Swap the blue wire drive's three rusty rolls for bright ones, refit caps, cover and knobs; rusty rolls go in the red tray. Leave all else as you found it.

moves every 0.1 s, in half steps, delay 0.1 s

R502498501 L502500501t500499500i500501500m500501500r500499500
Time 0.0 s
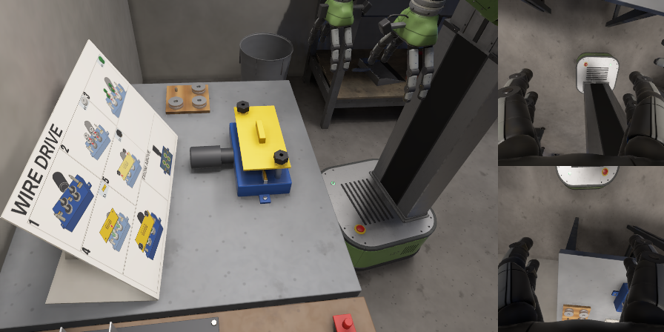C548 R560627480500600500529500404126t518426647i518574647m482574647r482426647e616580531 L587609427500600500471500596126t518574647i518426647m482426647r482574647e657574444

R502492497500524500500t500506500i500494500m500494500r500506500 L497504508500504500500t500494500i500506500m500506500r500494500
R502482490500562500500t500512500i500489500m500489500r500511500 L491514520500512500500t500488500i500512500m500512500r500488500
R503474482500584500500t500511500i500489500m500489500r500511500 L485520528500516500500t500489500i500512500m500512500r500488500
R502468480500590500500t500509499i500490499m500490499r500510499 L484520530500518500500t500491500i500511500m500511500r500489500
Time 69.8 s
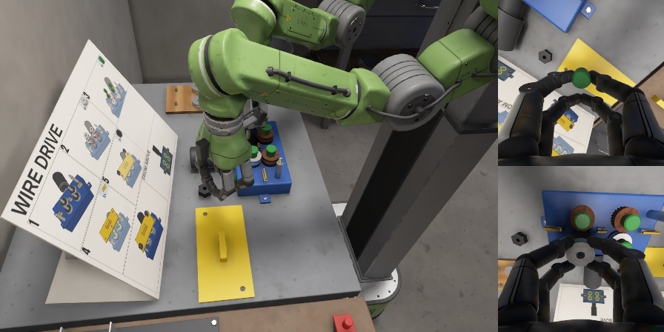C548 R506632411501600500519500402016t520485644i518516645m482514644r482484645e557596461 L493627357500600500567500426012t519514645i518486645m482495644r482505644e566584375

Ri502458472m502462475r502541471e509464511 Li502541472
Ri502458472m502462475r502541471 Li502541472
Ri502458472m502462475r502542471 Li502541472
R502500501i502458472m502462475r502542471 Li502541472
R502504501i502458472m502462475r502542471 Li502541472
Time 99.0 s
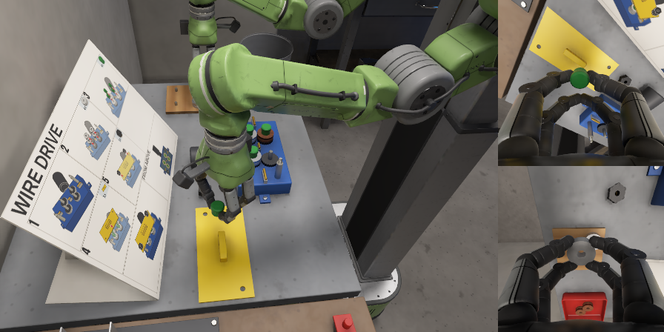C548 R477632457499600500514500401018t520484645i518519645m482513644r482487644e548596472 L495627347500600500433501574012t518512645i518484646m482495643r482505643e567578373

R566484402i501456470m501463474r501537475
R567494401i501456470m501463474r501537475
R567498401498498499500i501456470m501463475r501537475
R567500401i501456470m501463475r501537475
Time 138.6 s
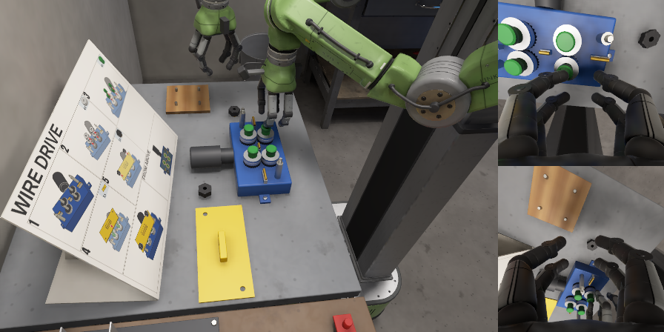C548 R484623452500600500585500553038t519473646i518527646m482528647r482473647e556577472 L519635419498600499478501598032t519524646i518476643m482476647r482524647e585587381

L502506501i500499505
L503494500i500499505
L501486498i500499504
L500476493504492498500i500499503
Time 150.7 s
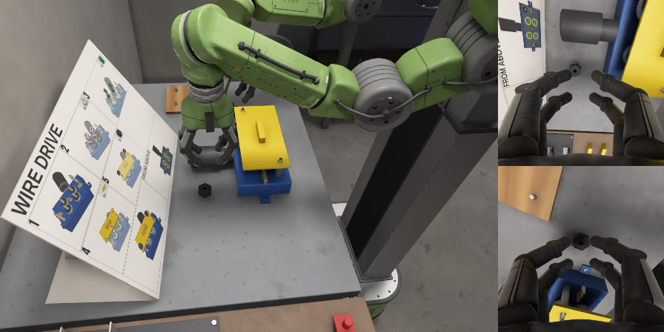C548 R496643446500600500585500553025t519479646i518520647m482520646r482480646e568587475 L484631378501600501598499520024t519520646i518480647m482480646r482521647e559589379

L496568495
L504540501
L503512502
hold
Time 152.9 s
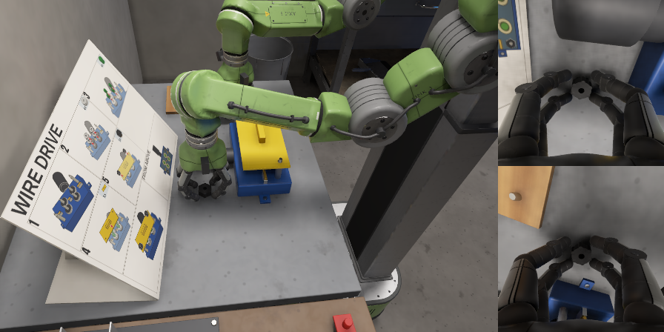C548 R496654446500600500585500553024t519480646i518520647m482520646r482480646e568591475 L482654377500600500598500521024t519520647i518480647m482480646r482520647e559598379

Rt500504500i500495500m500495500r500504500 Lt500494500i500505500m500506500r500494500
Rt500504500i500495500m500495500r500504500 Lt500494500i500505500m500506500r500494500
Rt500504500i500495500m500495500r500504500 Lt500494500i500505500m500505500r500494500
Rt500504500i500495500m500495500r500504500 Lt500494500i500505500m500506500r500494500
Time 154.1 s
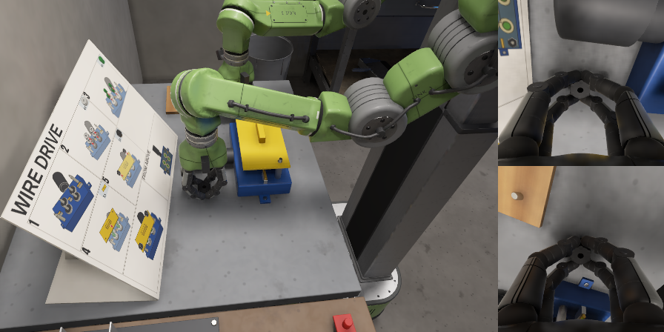C548 R496652446500600501584500554000t519493647i518508647m482510646r482490647e568590475 L482652376500600500598500522000t519506646i518493646m482492646r482505646e559598379

R502416501500494500500t500510494i500484492m500485493r500514493 L507402500498500499500t499489495i500514494r500485493
R501412498500466500500t499511494i500484492m500485493r500516492 L525394503500490497500t499488494i500516492m500517492r500483491
R505420493501436498500t499512494i500483491m500484492r500518491 L547402509501482498500t499487493i500517491m500519490r500482490
R508434479501414498500t499512494i500482490m500482491r500519491 L585440515501478498500i500518490
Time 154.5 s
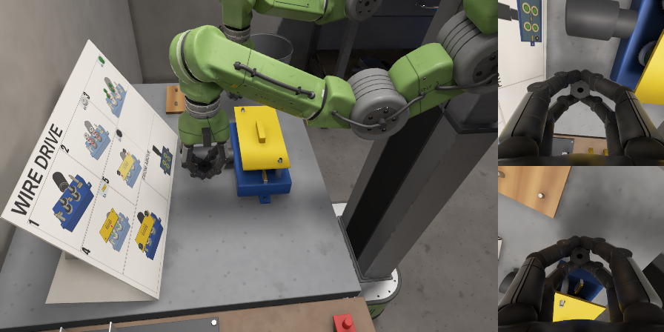C548 R496636446499600500579501562000t519493646i518505646m482505646r482492646e568585475 L484633377499600500597501524000t519505646i518493646m482492646r482505646e559592379

R512450459501404498500e485478490 L614478519500478497500
R515472444500400500500r500518491e483492486 L627496518500476497500i500517491
R516488435500398500500e484498484 L622500517500476497500
R516498435500398500500e485498482 L600508514500478497500
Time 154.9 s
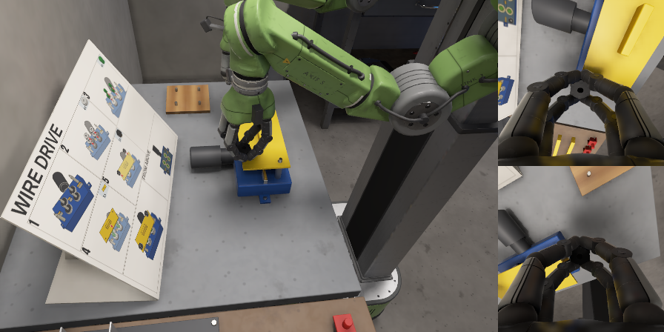C548 R498625438499600500521500598000t519493646i518504646m482505646r482492646e565579473 L506625380499600500592501540000t519505646i518493646m482492646r482505646e579591380

R515500440498400499500e487494484 L572512512500478497500
R512504452498400499500e490498486 L539508508
R508508464498406499500e494502488 L513504502502496497500
R505506482498442499500
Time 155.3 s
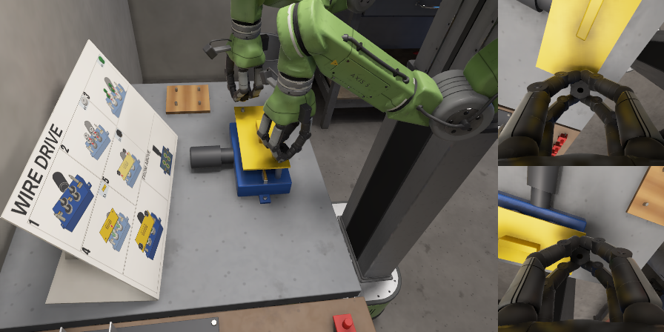C548 R501626425500600501447499585000t519493646i518504646m482505646r482492646e562578469 L522626382499600499585501552000t519505646i518493646m482492646r482505646e594592379

hold
R502498501499498502500
hold
hold
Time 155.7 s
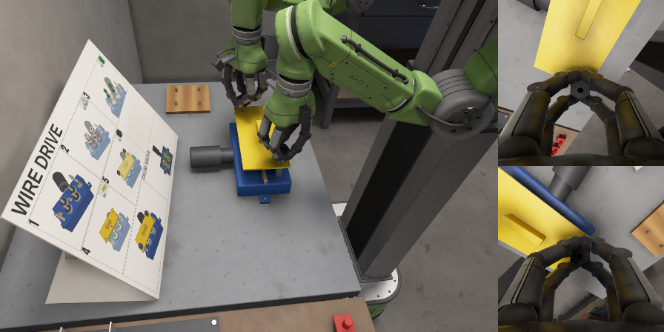C548 R502627422500600500427500568000t519493646i518504646m482505646r482492646e562578468 L522627382500600500585500553000t519505646i518493646m482492646r482505646e594592379

hold
hold
R500504503 L500504503
R500508503 L502508504
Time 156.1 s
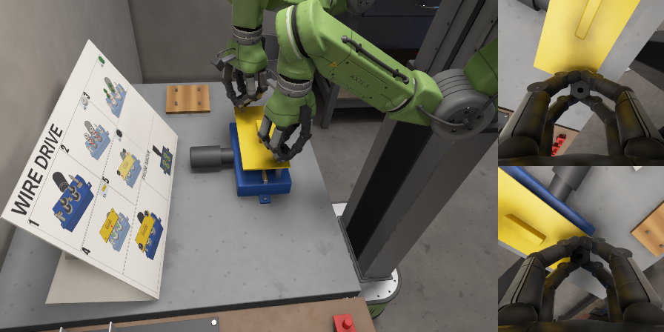C548 R502627422500600500427500569000t519493646i518504646m482505646r482492646e562578468 L522627382500600500585500553000t519505646i518493646m482492646r482505646e594592379

R502508501 L503510502e506502499
R502510501 L503510500e506498499
R502512501 L503510500
R502510501 L502510501
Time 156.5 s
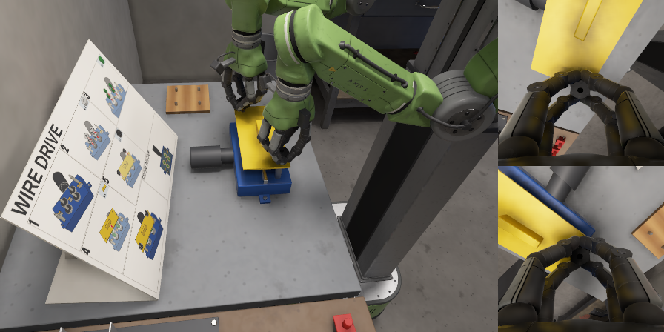C548 R502629423500600500427500569000t519493646i518504646m482505646r482492646e562579469 L522629382500600500585500553000t519505646i518493646m482492646r482505646e594592379

R502506501 L502508501
R502506501500508500500 L502506501499508502500
R503502500500548500500 L502502501499548502500
R503502500500590500500 L500502500500590500500
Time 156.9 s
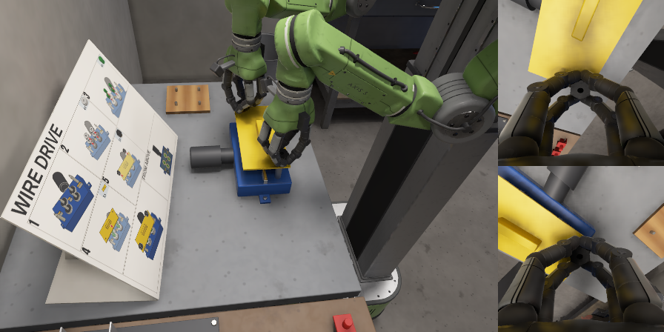C548 R501630423500600500432500574000t519493646i518504646m482505646r482492646e562580469 L522631382499600500588501547000t519505646i518493646m482493646r482505646e595594379

R503502500500610500500 L500502500500610500500
R503502500500614500500 L500500500500614500500
R503502500500614500500 L499500502498614499500
R501502498500614500500 L499500502500614500500
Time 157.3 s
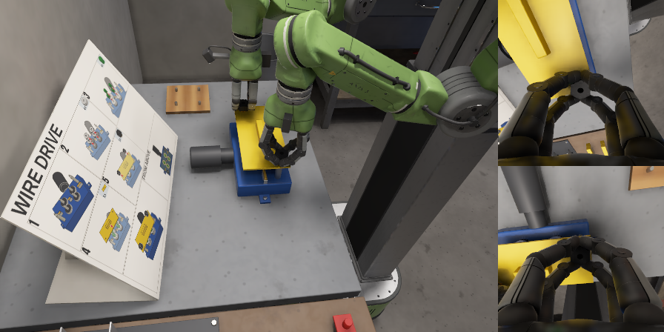C548 R502630423500600500507500600000t519493646i518504646m482506646r482493646e562584468 L522631382500600500595500468000t519505646i518493646m482493646r482505646e596590379

R501502498500614500500 L500500503500614500500
R500502500500616500500 L500502503500614500500
R500502500500616500500 L500500503500614500500
R500502500500614500500 L502500501500616500500e507474500
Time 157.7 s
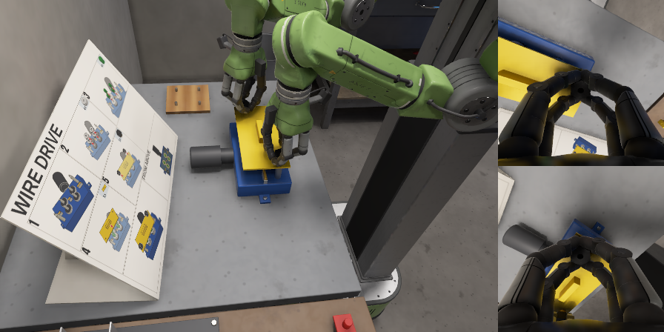C548 R502631423500600500580500560000t519493646i518504646m482506646r482493646e561588468 L522631382500600500538500407000t519505646i518493646m482493646r482506646e597586379

R498502499500614500500t499513494i501483491m501482491r501517491 L500500503500614500500
R498502499500614500500e498504499 L500500503500614500500e503494500
R499500502500614500500e500494500 L502500501500614500500m501517492r501481490e500506500
R499500502500616500500 L502500501500614500500
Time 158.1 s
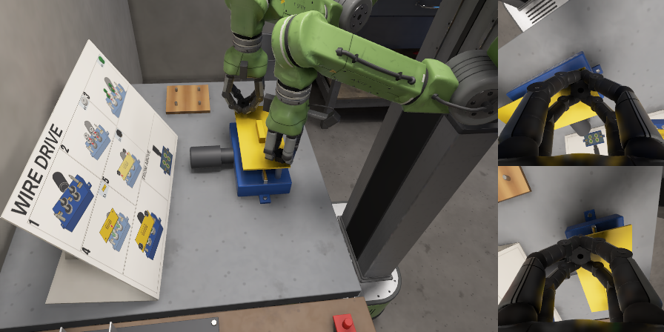C548 R502631423500600500598500479000t519493646i518505646m482506646r482493645e560591467 L522631382500600500454500411000t519505646i518493646m482493646r482506646e598583379

R499502502500616500500 L502500501500614500500e500500500
R499500502500614500500e500496500 L502500501500614500500e500508500
R499500502500614500500e503484502 L502500501500614500500e500508500
R499502502500614500500e502492501 L502500501500614500500e500504500
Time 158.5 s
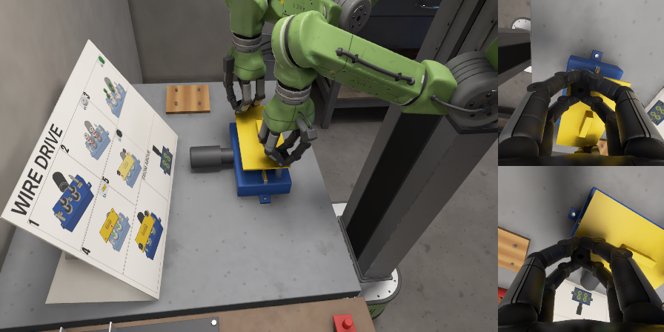C548 R502630422500600500548500412000t519493646i518505646m482506646r482493645e560592467 L522631382500600500403500477000t519505646i518493646m482493646r482506646e597583379

R500500503500614500500 L502500501500614500500
R500500503500616500500 L502500501500614500500
R500500503500616500500 L502500501499614502500e503496500
R500500503500614500500e497514498 L502500501499614502500e503506500
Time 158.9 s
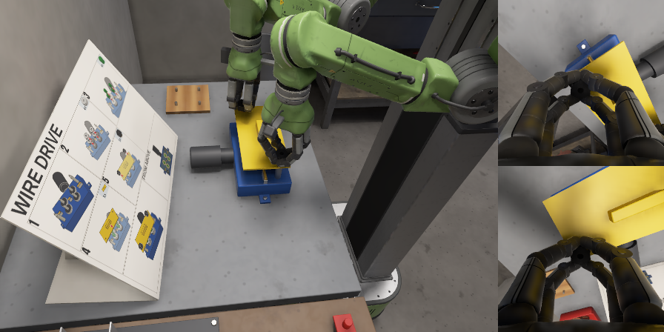C548 R502631422500600500464500407000t519494646i518505646m482506646r482493645e560592467 L522631382500600500419500559000t519505646i518493646m482493646r482505646e598582379

R500500503500614500500i501482491m501481490r501516492e498502499 L503500500500612500500i501518491m501518491r501481490e500504500
R500500503500614500500e502496501 L502500501500612500500e500502500
R500500503500614500500e505482503 L502500501500614500500e500504500
R502500501500606500500 L502500501500606500500
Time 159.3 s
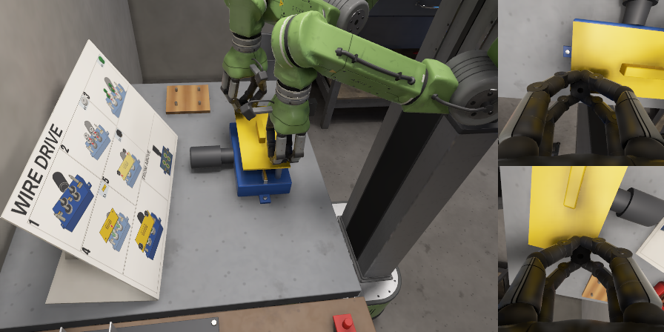C548 R502631422500600500406500466000t519493646i518505646m482506646r482493645e559594467 L522631383500600500491500600000t519505646i518493646m482493646r482505646e598583379

R503500502500566500500 L500500500500566500500
R503500502500524500500i501483491m501481490r501517492 L500498500500524500500
Ri501482491m501481491r501516492e500504500 Le503492500
Ri501482491m501481491r501517492
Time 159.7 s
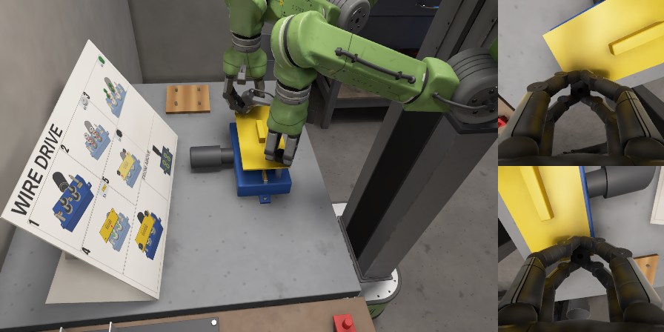C548 R502631422500600500400500506000t519493646i518505646m482506646r482493646e560593467 L522631382500600500532500595000t519505646i518493646m482493646r482506646e598582379

Ri501482490m501481490r501517491
Rt499510495i501486493m501486493r501513494 Lt499491496i501513494m501514494r501485493
Rt500503498i500495498m500495498r500504498 Lt500497499i500505498m500505498r500495498
R502500501500498500500t500499500i500501500m500501500r500499500 Lt500501500i500499500m500499500r500501500
Rt500499500i500501500m500501500r500499500 L502500501i500499500m500499500
Rt500499500i500501500m500502500r500499500 Lt500501500i500498500m500498500r500501500
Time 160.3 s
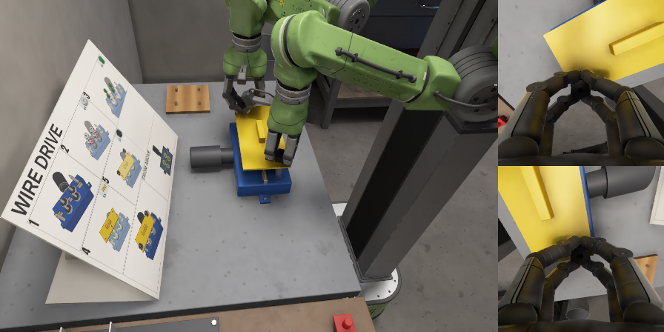C548 R502631422500600500400500505000t519492646i518506647m482507647r482491646e560593467 L522631382500600500531500595000t520507646i518492646m482492646r482507647e598581379

Rt500498500i500502500m500502500r500498500 Lt500502500i500498500m500498500r500502500
R502502501500492500500t500494500i500507500m500507500r500494500 L500500500500490500500t499506500i500494500m500494500r500507500
R502500501500452500500t499488500i500514500m500513500r500488500 L500500500500450500500t499513500i500488500m500488500r500513500
R502498501500408500500t499491500i500515499m500514500r500490500 L502500501499408502500t499511500i500490500m500487500r500510500
R502498501500388500500t499496500i500507500m500507500r500495500 L502500501499390502500t500506500i500495500m500494500r500507500
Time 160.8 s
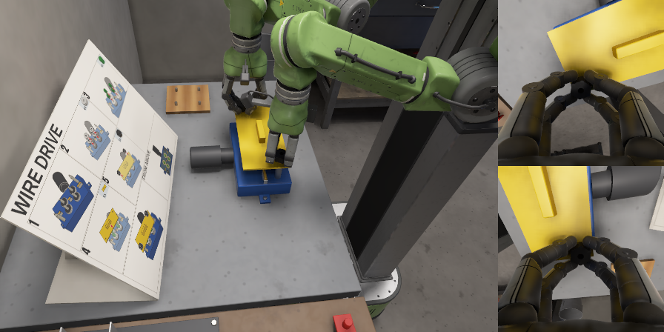C548 R502631423500600500401500490012t519485646i518513647m482513646r482486646e560593467 L522631382500600500515500599011t519513646i518486646m482486646r482513647e598582379

R502500501500386500500m500501500 L502498501500386500500t500501500m500499500r500502500
R502498501499386502500 L502498501500384500500m500502500
R502498501500384500500i500499500 L502500501500384500500
R502498501500384500500i500499500 L502500501500386500500
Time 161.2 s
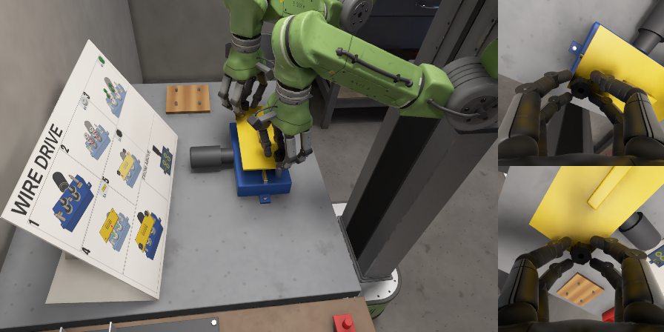C548 R502631423500600500442500418023t518481646i518520647m482520646r482480646e561589468 L522631382500600500435500576022t519519646i518481646m482480646r482520647e597586379

R502500501500386500500 L502498501500386500500
R502500501500386500500 L502498501500386500500
R500498500500384500500 L502500501500386500500
R503498500499386502500 L502500501501386498500
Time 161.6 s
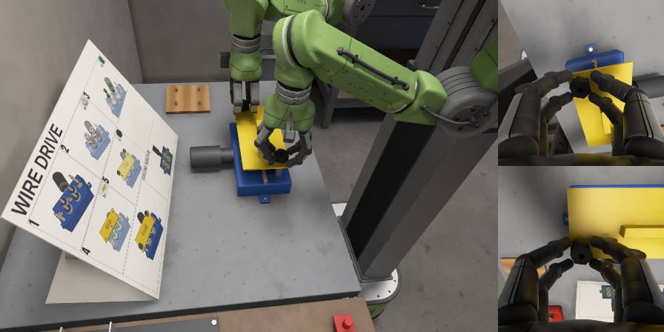C548 R502631423501600500526500403022t518481646i518519646m482519646r482480646e561585468 L522631382500600500400500500022t519519646i518481646m482481646r482520647e596591379

R502498501499386502500 L502500501501384498500
R502500501500386500500 L502500501500384500500
R502500501500384500500 L502500501500386500500
R503500502500384500500 L502500501500386500500
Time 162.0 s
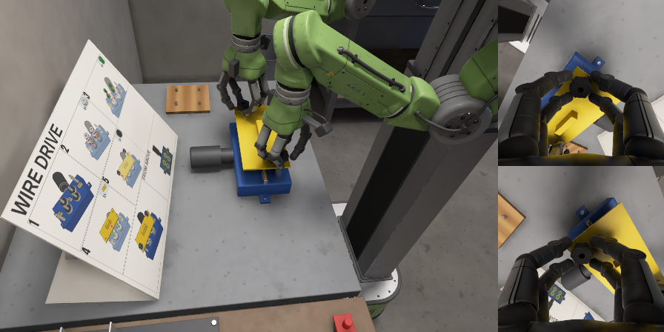C548 R501631423500600500590500457022t518481646i518519646m482519646r482480646e562582468 L522631382500600500436500423022t519519646i518481646m482481646r482520647e594595379

R503498500500386500500 L503498500500386500500
R503498500499386502500e502496501 L504498501500386500500
R502498501499384502500 L503500502500384500500
R502498501500384500500e500502500 L502500501500384500500
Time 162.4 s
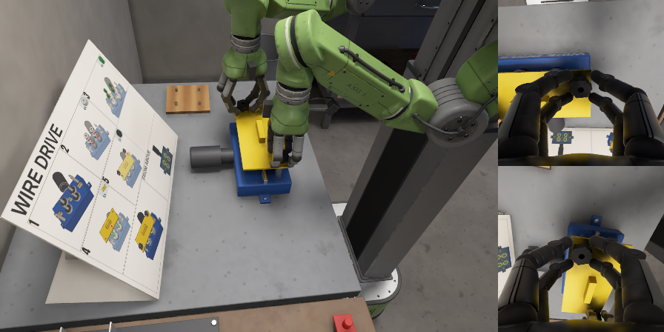C548 R502631422500600500591500542022t518481646i518519646m482519646r482480646e562579469 L522631382500600500517500401022t519519646i518481646m482481646r482520647e594596379

R502500501500386500500 L502498501500386500500
R502500501500386500500e502502501 L502500501500386500500
R502498501499384502500e502504501 L502500501502386501500
R502498501499384502500 L502498501502384501500
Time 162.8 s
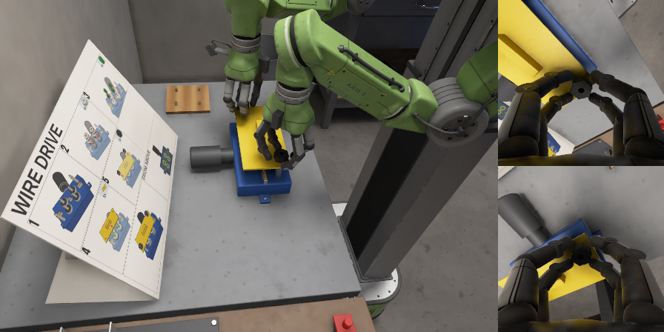C548 R502631423500600500527500596022t518481646i518519646m482519646r482480646e562579469 L522631382500600500586500450022t519519646i518481646m482481646r482520647e594596379

R502498501500394500500e500504500 L503498500500392500500
R503500500500434500500 L503500500500434500500
R503500500500476500500 L502500501500476500500
hold
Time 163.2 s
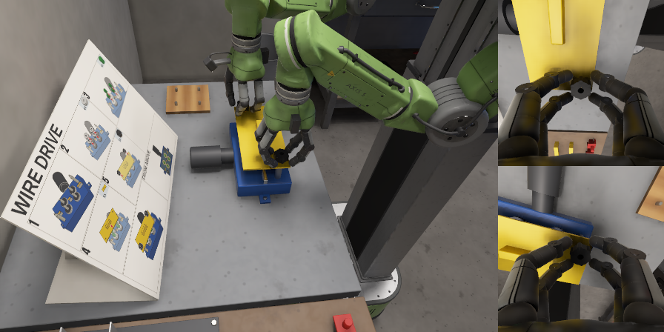C548 R502631422500600500457500590022t518481646i518519646m482519646r482480646e562580469 L522631382500600500598500519022t519519646i518481646m482481646r482520647e594596379

L502498501
hold
hold
R502498501t500502500i500498500m500498500r500501500 L502498501500502500500t500498500i500502500m500502500r500497500
R502496501500502500500t500504500i500495500m500496500r500504500 Lt500495500i500504500m500504500r500495500
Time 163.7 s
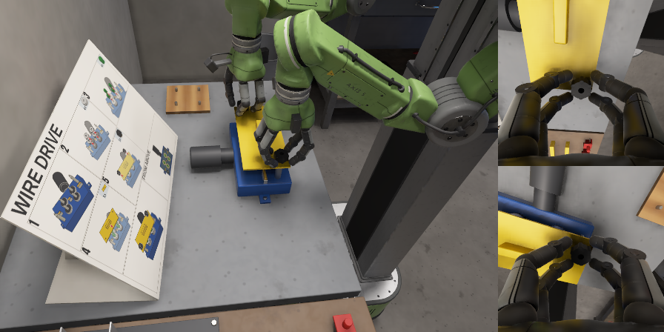C548 R502631422500600500455500589022t518481646i518519646m482519646r482481646e562579469 L522631382500600500598500521022t519519646i518481646m482481646r482519647e594596379

Rt500504500m500496500 L503498500r500495500
R502498501500508500500t500504500i500495500m500495500 L503498500500508500500t500495500i500504500m500504500r500495500e506494499
R502500501500548500500t500504500i500495500m500495500r500504500 L503498500500550500500t500496500i500504500m500504500r500495500
R502500501500592500500t500504500 L502500501500592500500m500504500
